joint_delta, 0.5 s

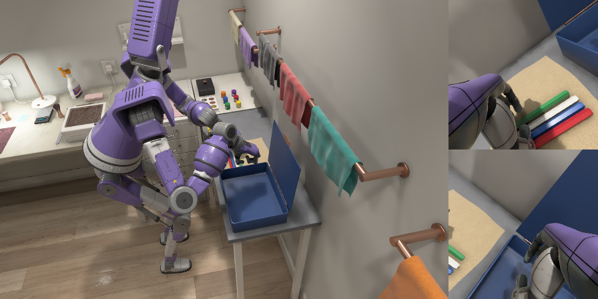R joints 43 42 -21 135 31 -95 38, 424 -188 838, -9 0 -100, 99 9 -9, 11, tips 17 28 107, 17 65 108, 7 44 74, -10 41 65. L joints 53 21 -63 123 -2 -98 65, 398 3 757, -2 -1 -100, -100 -1 2, 13, tips 17 -28 106, 17 -66 107, 6 -44 74, -10 -40 66. Torso joints 379. Base. Camera 232 -1137 1757, 8 75 -65, 99 -16 -6

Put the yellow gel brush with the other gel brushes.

R501500500500500499500499t500500500i500500500m500500500r500500500 L459651563612596517495499t500500500i500500500m500500500r500500499 B500500500
